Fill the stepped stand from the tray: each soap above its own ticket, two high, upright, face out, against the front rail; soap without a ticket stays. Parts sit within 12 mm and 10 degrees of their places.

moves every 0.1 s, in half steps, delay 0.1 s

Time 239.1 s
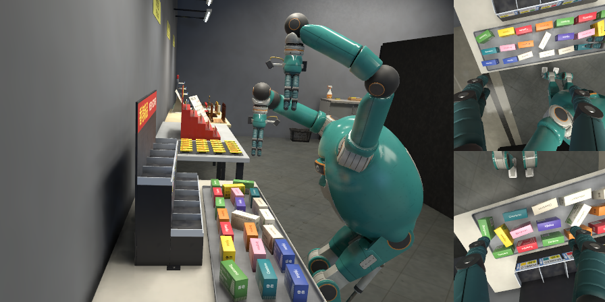C513 R539580613500600500487500401126t500425646i512574647m488574647e558534684 L554526534499600500513500599126t500575645i512426647m488426647e615504514

hold
R500492500e495510496 L502494501
R500476500499500502500e490520493 L504478499e504480499
R502460501e491516489 L504460499499500502500e504464499
R502448501e496504484 L502450501e502456499
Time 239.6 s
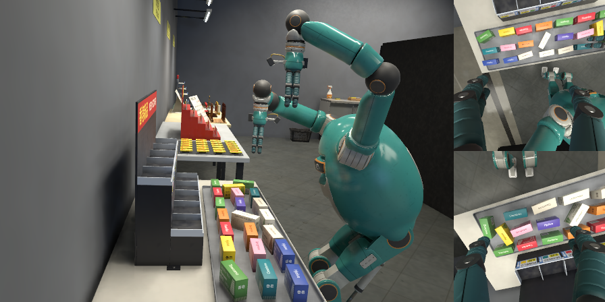C513 R539575613499600500487500401126t500425646i512574647m488574647e556537683 L554521534499600500513500599126t500575645i512426647m488426647e616500514

R500446500e499494483 L502448501e498454499
R501454498e503490482 L500452500e497456497
R498468499e504494487 L496466499e498460491
Re503506489 L494486500501500498500e497470491
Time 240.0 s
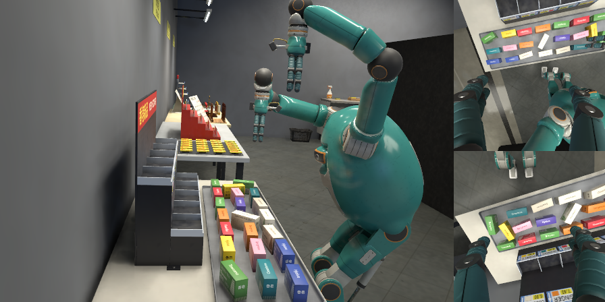C513 R539564613499600500487500401126t500425646i512574647m488574647e557535680 L554511534498600500513500599126t500575645i512426647m488426647e615491513

R498504499501500498500 L494502500
hold
hold
L502496501
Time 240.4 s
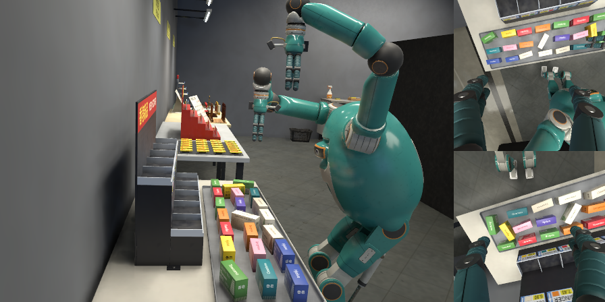C513 R539565613500600500487500401126t500425646i512574647m488574647e557537679 L553511534500600500513500599126t500575645i512426647m488426647e615489512

hold
hold
B500503501
B501506502
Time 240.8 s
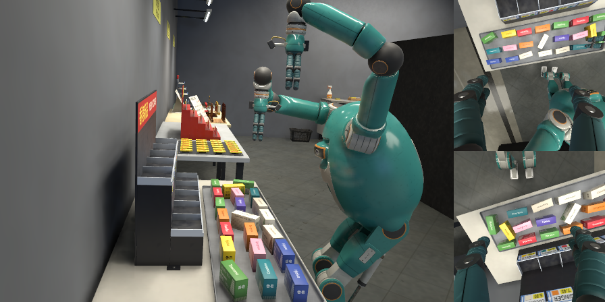C513 R539565613500600500487500401126t500425646i512574647m488574647e557537678 L554511534499600500513500599126t500575645i512426647m488426647e615489512

B501509503
B501512503
B501516504
B502518505
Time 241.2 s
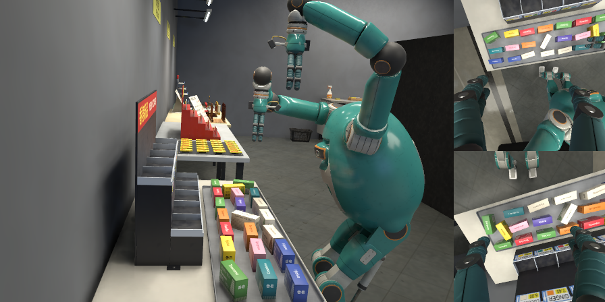C513 R538565607500600500488500401126t500425646i512574647m488574647e555536672 L553511528499600500512500599126t500575645i512426647m488426647e615489507

B502521506
B502523507
B502526508
B502528508
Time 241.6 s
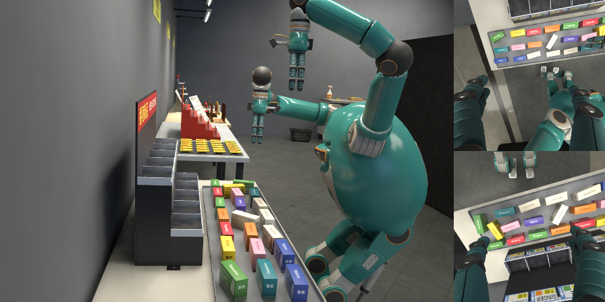C513 R536565595500600500490500400126t500425646i512574647m488574647e552536660 L553511516499600500510500600126t500575645i512426647m488426647e615489496

B502530509
B503532510
B503534510
B503535510
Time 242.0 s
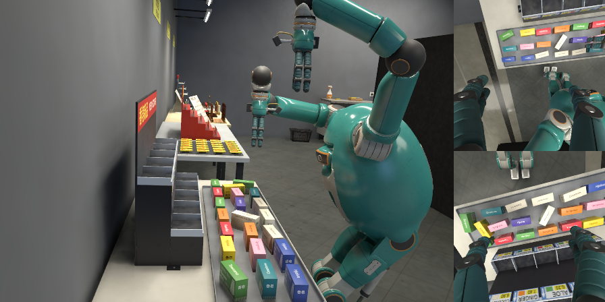C513 R534565578500600500493500400126t500425646i512574647m488574647e548536644 L553511499499600500507500600126t500575645i512426647m488426647e616489481

B503536510
B503538511
B503539511
B503539511
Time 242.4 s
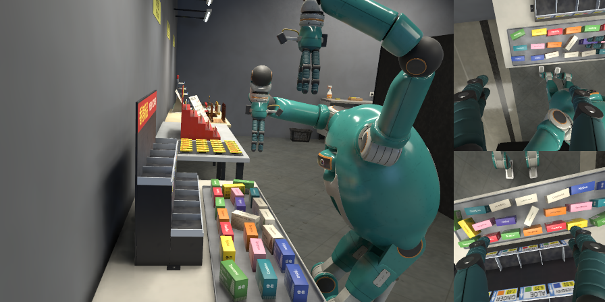C513 R532565558500600500496500400126t500425646i512574647m488574647e544536624 L554511480499600500504500600126t500575645i512426647m488426647e617489464

B503539512
B503539512
B503539511
B504539511
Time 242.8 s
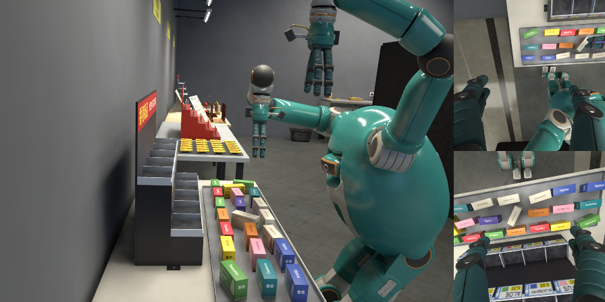C513 R531565537500600500500500400126t500425646i512574647m488574647e540536604 L556511460499600500500500600126t500575645i512426647m488426647e619489446

B504538511
B503536511
B502535510
B502534510
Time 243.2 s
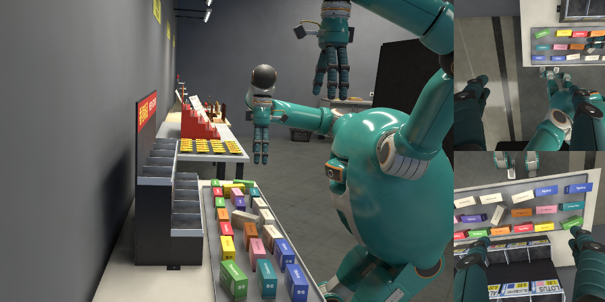C513 R530565517500600500503500400126t500425646i512574647m488574647e538536584 L557511441499600500497500600126t500575645i512426647m488426647e621489430

B503533510
B503531509
B503528508
B502526508
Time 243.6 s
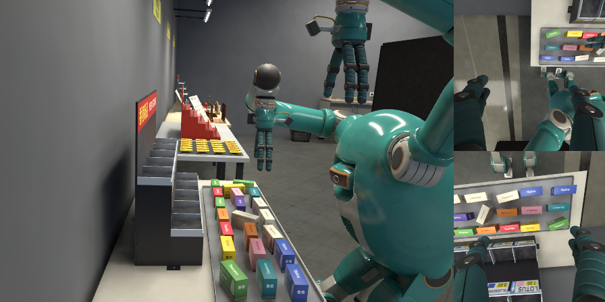C513 R530565500500600501506501400126t500425646i512574647m488574647e536536568 L559511425499600500494500600126t500575645i512426647m488426647e623489415

L501498503 B502524507
B502521506
B502519505
B501516505
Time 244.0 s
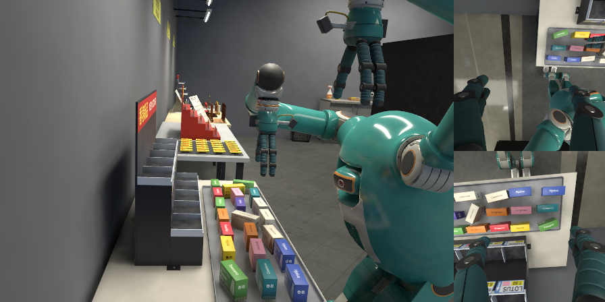C513 R530565488500600500508500400126t500425646i512574647m488574647e535536556 L561511413499600500492500600126t500575645i512426647m488426647e625489406

B501513504
B501510503
B501507502
hold
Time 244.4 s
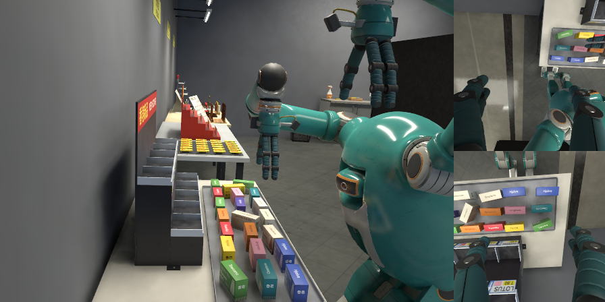C513 R531565482500600500509500400126t500425646i512574647m488574647e534536550 L562511408499600500491500600126t500575645i512426647m488426647e626489401

hold
hold
hold
hold
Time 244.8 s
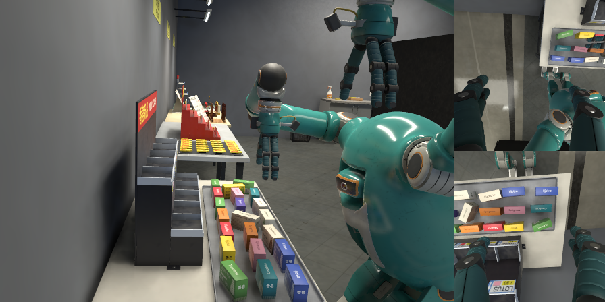C513 R531565483500600500509500400126t500425646i512574647m488574647e534536550 L562511408499600500491500600126t500575645i512426647m488426647e626489401

hold
hold
hold
R496512495500506500500t500507500i500493500m500493500e501494503 L503524495t500492500i500508500m500508500
R492526491500514500500t500512500i500488500m500488500e501490503 L508552491t500488500i500512500m500512500
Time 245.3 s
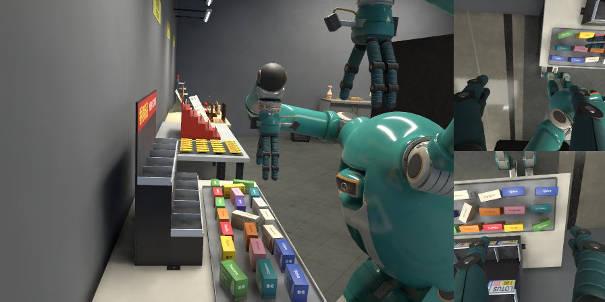C513 R530565482500600500508500400126t500425646i512574647m488574647e534536551 L562511408499600500491500600126t500575645i512426647m488426647e627490399

R490534490503518499500i500489500m500489500e501488503 L512578484t500488500i500512500m500512500
R491536488503518499500t500509499i500490499m500490499e502488501 L514592480t500491500i500511500m500511500
R487540486502524501500t500507500i500489500m500489500e504486497 L515598478t500493500i500511500m500511500e519566442
R486548485502530501500t500506500i500489500m500489500e504494493 L515598481500498500500t500494500i500511500m500511500e524558454
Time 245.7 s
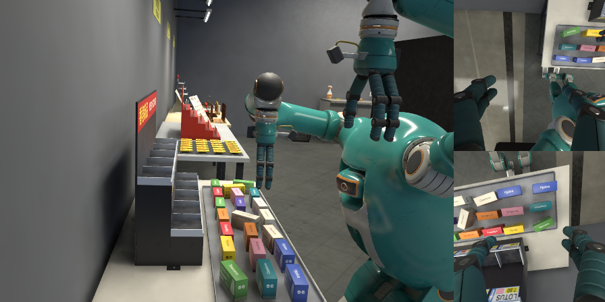C513 R528572480500600502495502400104t500438646i512559647m488559647e535533550 L565529405499600500491500600103t500561646i512441647m488441647e631503387

R486552485503532499500t500506500i500488500m500488500e501512487 L513596485t500494500i500511500m500511500e531540474
R485552482503534499500t500507500i500489500m500489500e501522482 L513594485t500494500i500511500m500511500e540514498
R485552482503536499500t500507500i500489500m500489500 L514594483t500493500i500511500m500511500e544498511
R485554482501538498500t500508500i500495500m500495500 L517600482t500492500i500504500m500504500e538492514
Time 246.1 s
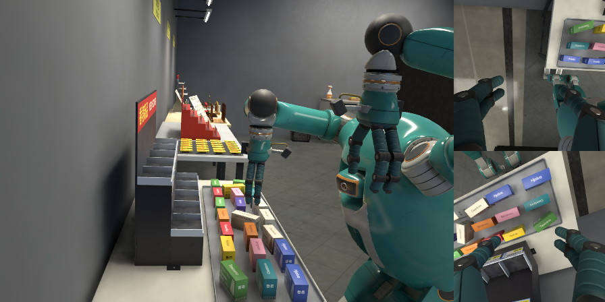C513 R525584476501600504470504405083t500446646i512546647m488546647e535537547 L567550402499600500491500600083t500554646i512454647m488454647e639508384

R486556480501540498500t500508500i500495500m500495500 L515602481t500491500i500505500m500505500
R486554480503540499500t500509500i500497500m500497500 L514600483t500491500
R486558480503540499500t500498500i500499500m500499500 L513588485t500502500i500501500m500501500
R486556480503538499500t500501500i500496500m500496500 L510568487t500499500i500504500m500504500
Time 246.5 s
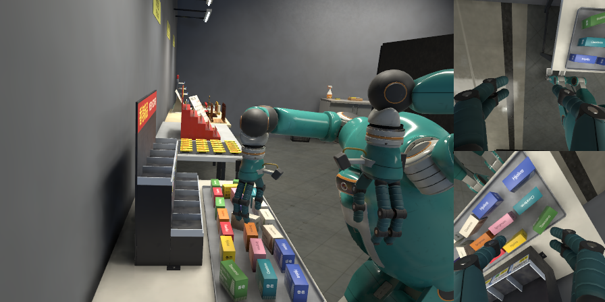C513 R522596472504600505443506418068t500455646i512541647m488541647e536544541 L570572398500600500491500600068t500544646i512459647m488459647e644507386

R485554482501538498500t500504500i500499500m500499500 L507540492t500496500i500502500m500502500
R483554481501538498500t500504500 L504514497t500496500
R483554481501536498500t500504500 Lt500496500
R485554482501534498500i500498500m500498500 L500500500t500499499i500501499m500501499
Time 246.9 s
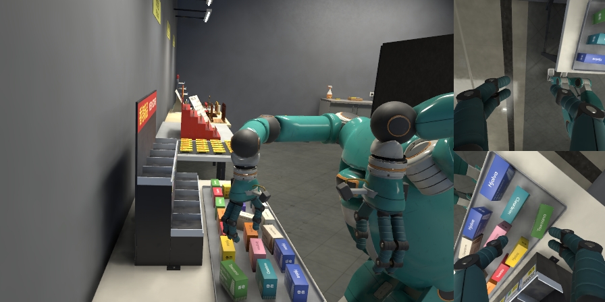C513 R518608468507600505422508438065t500457646i512539647m488539647e538551535 L571580397499600500491500600064t500542646i512461647m488461647e644507386

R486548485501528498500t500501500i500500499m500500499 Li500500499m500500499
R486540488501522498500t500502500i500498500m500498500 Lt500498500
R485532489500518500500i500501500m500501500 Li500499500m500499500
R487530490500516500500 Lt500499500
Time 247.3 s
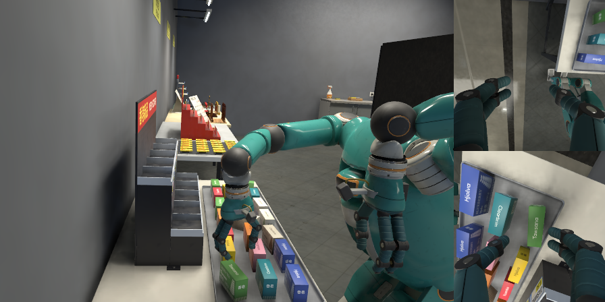C513 R515618465509599504411510455062t500459646i512538646m488538646e542556530 L571580397499600500491500600062t500541646i512462646m488462646e644506386

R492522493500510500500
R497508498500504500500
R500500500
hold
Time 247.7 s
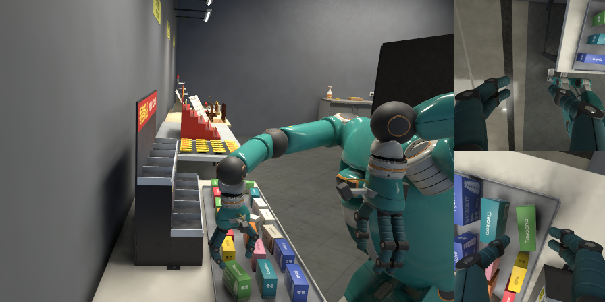C513 R513621464510599504408510461062t500460646i512539647m488539647e543557528 L571580397499600500491500600062t500540645i512461646m488461646e644506386

Rt500502500i500498500m500498500
R506504501t500505500i500495500m500495500
R514508503
R517516503t500505500i500495500m500495500
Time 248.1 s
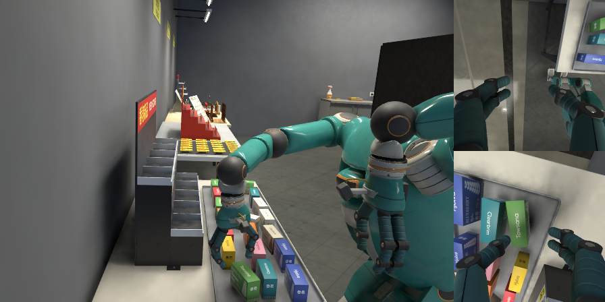C513 R514622465510599504409510461057t500462646i512537647m488537647e542558529 L571580397499600500491500600062t500540645i512461646m488461646e644507386

R517526503t500505500i500495500m500495500
R512532502t500505500i500495500m500495500
R503532502t500506500i500495500m500495500
R502530501t500506500i500495500m500495500
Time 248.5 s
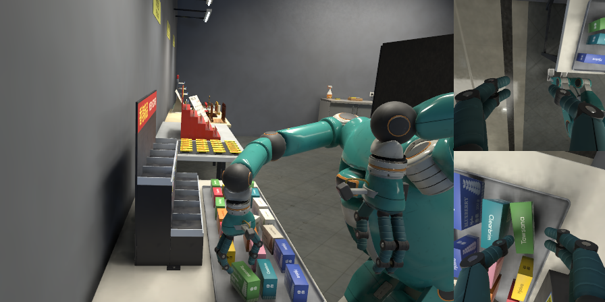C513 R517628465509599504409510461046t500468646i512531647m488531647e542562530 L571580397499600500491500600062t500540645i512461646m488461646e644507386

R500530500t500506500i500495500m500495500
R500530500t500505500i500495500m500495500
R498532499i500495500m500495500
R497532501501500503500i500495500m500495500
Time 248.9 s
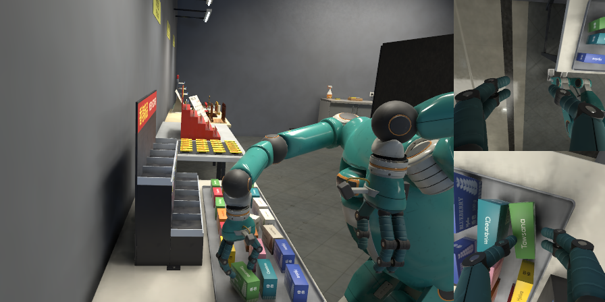C513 R518630465511599504409512461037t500472645i512526647m488526647e543563529 L572579397499600500491500600062t500540645i512461646m488461646e644506386

R496530500t500503501i500495500m500495500
Ri500495500m500495500
Rt500498502i500495500m500495500
Ri500495500m500495500
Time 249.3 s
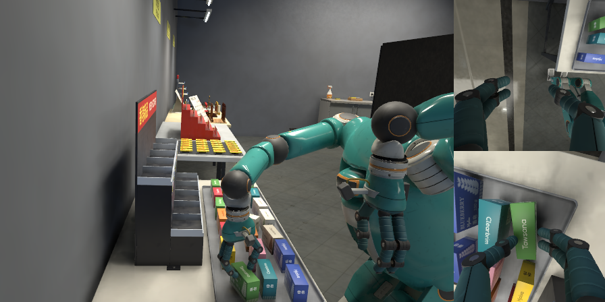C513 R518630465512599505409513461030t500473644i512520647m488520647e543563529 L572580397499600500491500600062t500540645i512461646m488461646e644507386

Rt500497502i500495500m500495500
Ri500495500m500495500
Ri500494500m500494500
R497522501i500516500m500516500
R497502501t500489502i500527498m500527498
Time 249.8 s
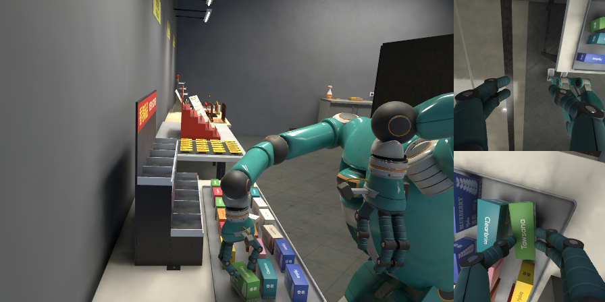C513 R518630465512599505409513461028t500470644i512515647m488515647e543563529 L572580397499600500491500600062t500540645i512461646m488461646e644507386

R500486500501500503500t500486502i500529498m500529498
R500474500501500498500t500485501i500516499m500516499
R504470500502500492500t500492500i500504500m500504500
R506476501506500485500t500500499
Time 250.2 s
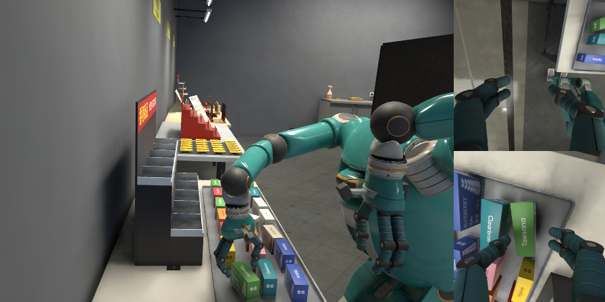C513 R518626465513599506409514461067t500457646i512542646m488542646e543561528 L571580397499600500491500600062t500540645i512461646m488461646e644507387

R507484499509500484500t500503500
R508490498508500486500t500504500m500498500
R506496501506500490500i500499500m500499500
hold
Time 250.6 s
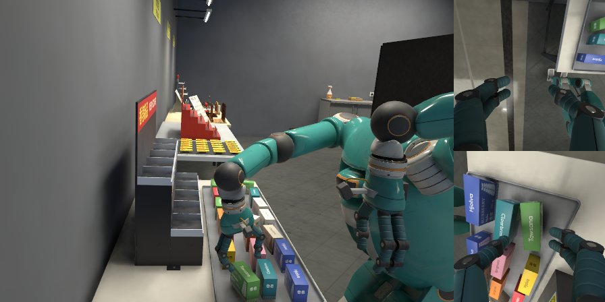C513 R520623465524596511411526462063t500459646i512540646m488540646e549559519 L571580397499600500491500600062t500540645i512461646m488461646e644506387

hold
R500502500
hold
hold
R500514504498500499500t500502500i500498500m500498500
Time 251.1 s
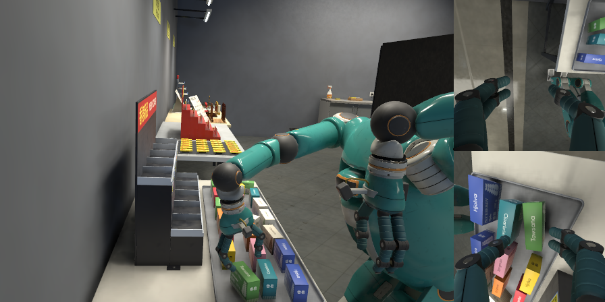C513 R520623465525596511411527462062t500460646i512539646m488539646e549559519 L571580397499600500491500600062t500540645i512461646m488461646e644506386

R499528506t500505500i500495500m500495500
R498534508
R500534504t500505500i500495500m500495500
R499532502t500505500i500495500m500495500
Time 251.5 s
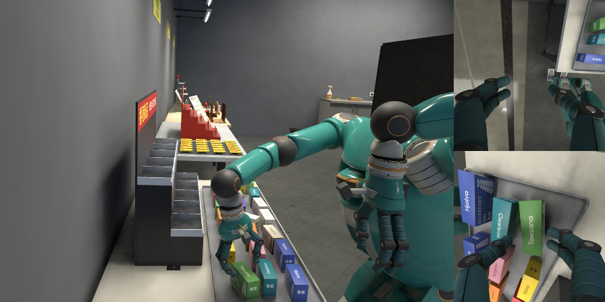C513 R520629467526596511412528462054t500464646i512535646m488535646e549563520 L571580397499600500491500600062t500540645i512461646m488461646e644507386

R500528500t500505500i500495500m500495500
R500520500t500505500i500495500m500495500
R500512500t500505500i500495500m500495500
R500506500t500506500i500495500m500495500
